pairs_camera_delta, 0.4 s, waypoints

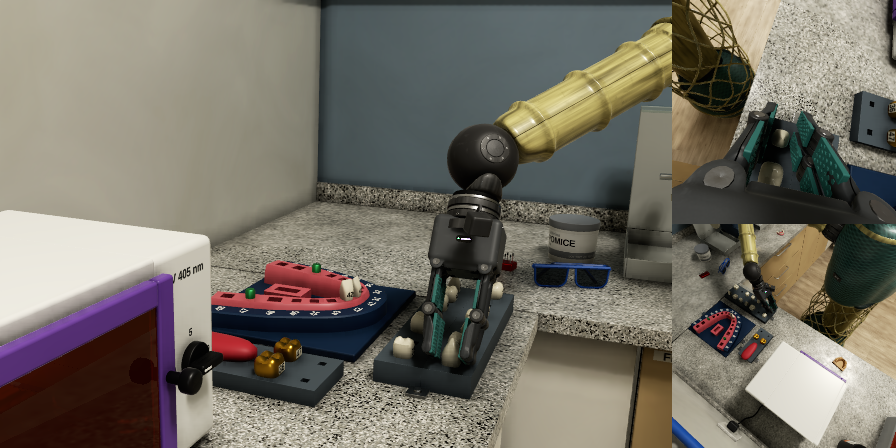R 132 137 849, -21 94 -27, -93 -11 36, 29. Base. Camera 380, 2 -97 -23

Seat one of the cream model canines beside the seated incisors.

position x=+0 y=+1 z=-1 rotation rx=-0.3 ry=-0.1 rz=+0.3 grip=-29 | base forward=+0 left=+0 turn_left=+0.0
